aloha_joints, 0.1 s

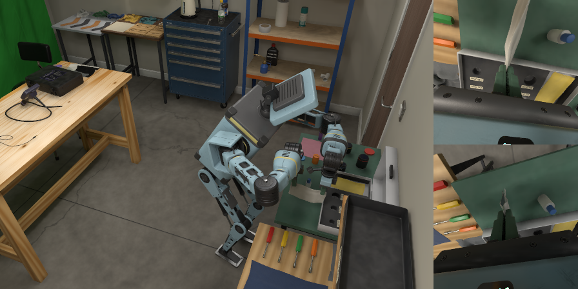R joints 132 36 -92 136 92 -86 88, 362 -111 955, 17 3 -99, -21 98 0, 2. L joints 124 -3 -87 73 95 -94 87, 499 -86 953, -1 0 -100, -20 98 0, 3. Torso joints 378. Base. Camera 711 -1328 2192, -43 64 -63, 83 55 0
[2.165, -0.051, -1.525, 1.273, 1.652, -1.635, 1.526, 0.02, 2.302, 0.635, -1.599, 2.378, 1.598, -1.510, 1.536, 0.02, 0.378, 0.000, 0.000, 0.000]

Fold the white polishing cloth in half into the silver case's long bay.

[2.181, -0.055, -1.516, 1.257, 1.655, -1.652, 1.524, 0.05, 2.314, 0.634, -1.582, 2.361, 1.616, -1.517, 1.522, 0.00, 0.378, 0.000, 0.000, 0.000]
